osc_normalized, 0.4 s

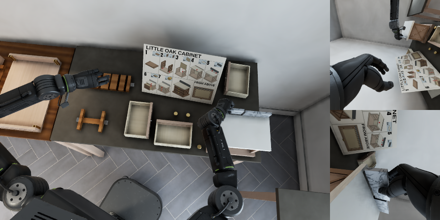R 733 -238 1134, 33 -62 -72, 91 40 7, 6, tips 13 30 105, 21 47 107, 6 49 105, -8 36 47, -18 35 43. L 523 269 1308, 70 -1 -71, -35 87 -35, 28, tips 13 -19 105, 20 -60 106, 5 -59 105, -8 -34 55, -18 -33 50. Base. Camera 289 -140 2087, 29 16 -94, 49 -87 1

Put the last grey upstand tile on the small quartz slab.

[0.014, -0.027, -0.005, 0.000, 0.000, 0.000, 1.00, 0.000, 0.000, 0.000, 0.000, 0.000, 0.000, 0.000, 0.000, 0.000, 0.000, 0.000, 0.000, 0.000, 0.000, 0.000, 0.000, 0.000, 0.000, 0.000, 0.000, 0.000, 0.33, 0.000, 0.000, 0.000, 0.000, 0.000, 0.000, 0.000, 0.000, 0.000, 0.000, 0.000, 0.000, 0.000, 0.000, 0.000, 0.000, 0.000, 0.000]
